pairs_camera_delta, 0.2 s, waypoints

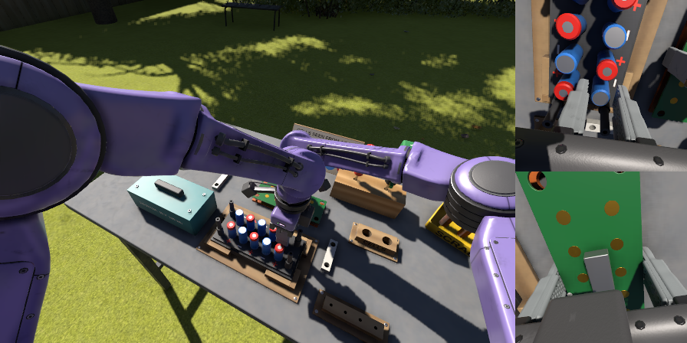R 95 89 696, 0 70 71, 45 -64 62, 86. L 66 144 541, 0 70 72, 45 -64 62, 31. Base. Head 3 45. Camera 571, 0 -70 -71

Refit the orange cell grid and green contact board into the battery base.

R: position x=+0 y=+0 z=+0 grip=-6 | L: position x=+0 y=-12 z=-12 | base forward=+0 left=+0 turn_left=+0.0
